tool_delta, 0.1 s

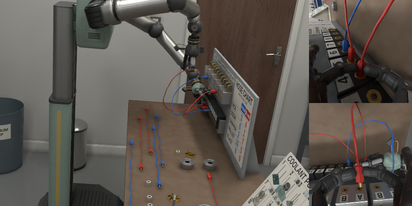R 237 537 2011, 3 100 6, -7 -6 100, 7, tips 0 -15 128, 23 77 145, 0 10 130, -23 78 145. L 336 733 2046, 21 47 -86, -4 88 48, 8, tips 0 15 129, 23 -78 145, 0 -11 132, -23 -87 141. Base. Camera 818, 3 34 94, 100 -9 0

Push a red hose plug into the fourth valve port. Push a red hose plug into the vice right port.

R501501499500500500493t500515491i500500500m500477481r500501500 L500500496500501500501t500501500i500499500m500500500r500499500
